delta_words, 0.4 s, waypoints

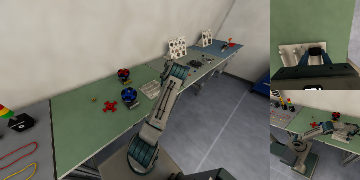R 294 593 705, 0 100 0, 60 0 -80, 43. Base. Camera 634, 0 69 73, 100 0 0

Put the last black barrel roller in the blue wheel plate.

R left 20 up 40 near 10 tipaway 0 close 13 B500500500
